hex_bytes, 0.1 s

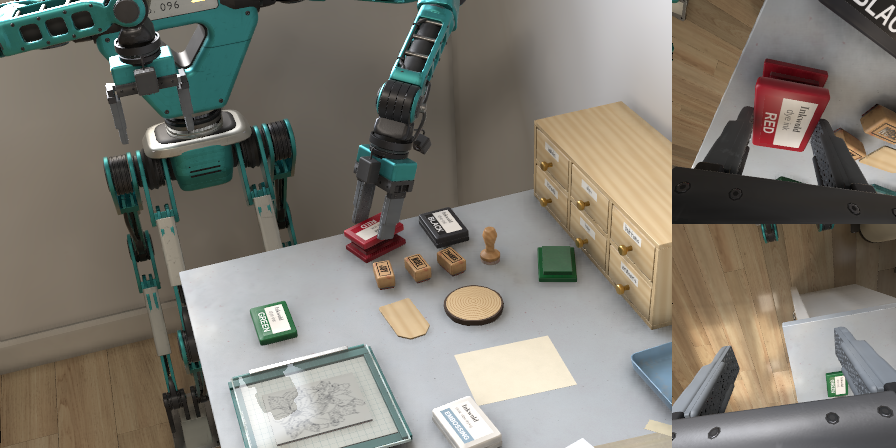R -360 721 1434, 0 100 0, 97 0 26, 94. L -29 912 1393, -28 94 -21, 60 0 -80, 57. Camera 957, -5 54 84, 100 10 0

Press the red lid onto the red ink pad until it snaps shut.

800800800800800800000800800800800800800930
